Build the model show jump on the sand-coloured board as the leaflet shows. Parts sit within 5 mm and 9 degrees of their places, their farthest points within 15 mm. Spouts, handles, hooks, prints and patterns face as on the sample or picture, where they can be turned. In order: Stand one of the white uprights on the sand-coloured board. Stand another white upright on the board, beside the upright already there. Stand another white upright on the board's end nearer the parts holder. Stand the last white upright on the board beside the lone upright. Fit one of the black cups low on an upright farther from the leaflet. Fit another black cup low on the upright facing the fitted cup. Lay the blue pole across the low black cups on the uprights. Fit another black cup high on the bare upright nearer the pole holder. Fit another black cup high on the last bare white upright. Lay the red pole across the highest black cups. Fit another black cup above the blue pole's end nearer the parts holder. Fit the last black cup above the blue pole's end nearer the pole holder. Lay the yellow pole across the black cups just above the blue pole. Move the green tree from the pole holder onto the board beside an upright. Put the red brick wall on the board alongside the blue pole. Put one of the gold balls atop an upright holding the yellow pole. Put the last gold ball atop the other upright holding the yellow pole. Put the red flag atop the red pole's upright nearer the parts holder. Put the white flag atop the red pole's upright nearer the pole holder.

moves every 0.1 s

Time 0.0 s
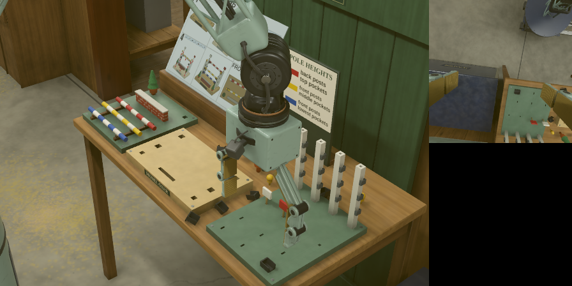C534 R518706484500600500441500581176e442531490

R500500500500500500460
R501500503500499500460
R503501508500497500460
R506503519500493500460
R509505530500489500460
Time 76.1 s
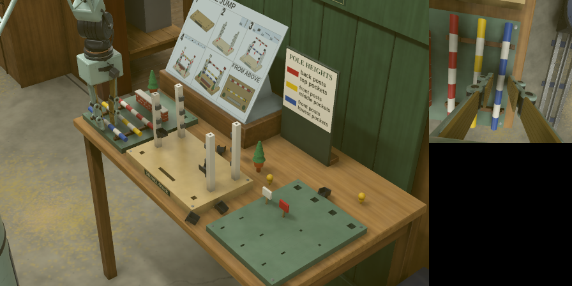C534 R410777691500600500419500441034e393590634

R500500500500500501466
hold
R500500500500500500500
hold
hold
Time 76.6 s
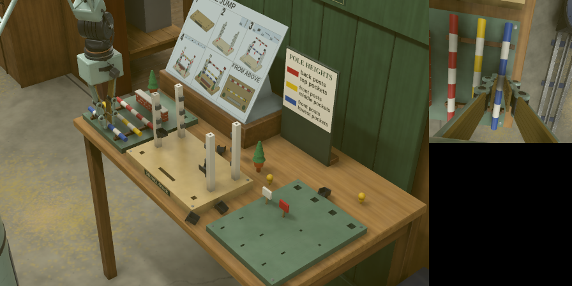C534 R409777691500600500419500441014e394590634

hold
hold
hold
R500495500
R500488500
R501482499
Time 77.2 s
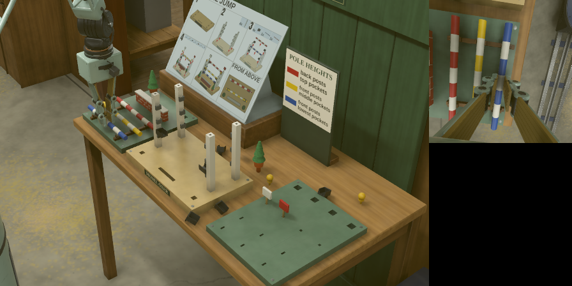C534 R409774691500600500419500441014e393588633

R502480495
R507481484
R513483471
R517485462
R520485457
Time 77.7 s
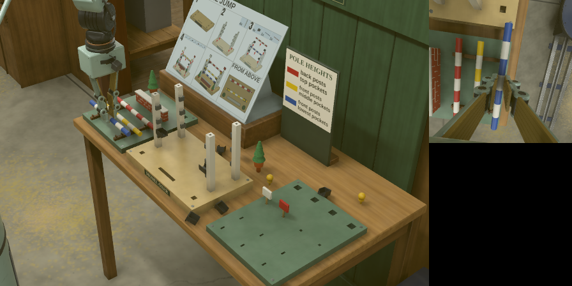C534 R414764680500600501419501441014e397576624

R523486457
R527487458
R531488461
R534489463
R536491465
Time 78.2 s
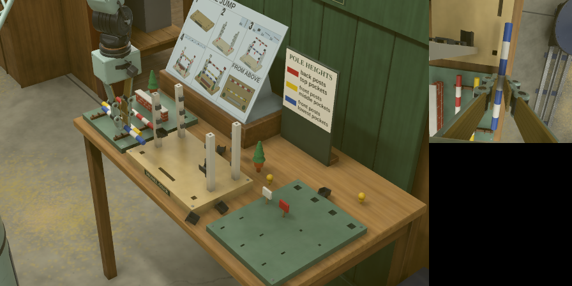C534 R430757657499600502419500441014e409566611

R538491467
R540491469
R541492470
R542493470
R542492470
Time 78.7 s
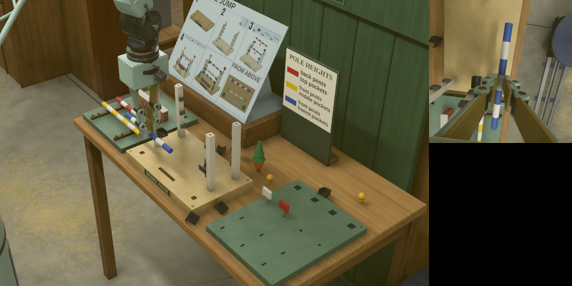C534 R451753640499600501419500441014e424561598

R539492471
R536495474
R528505481
R519515489
R510518496
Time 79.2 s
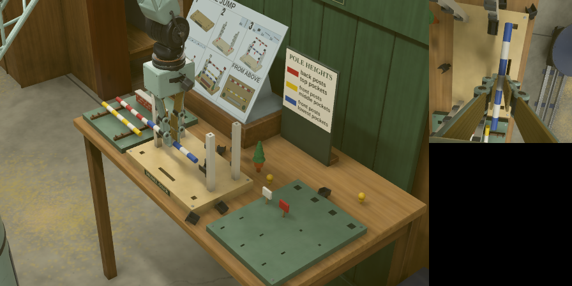C534 R468753627498600501419499441014e436562589

R504514500
R500508501
hold
hold
hold
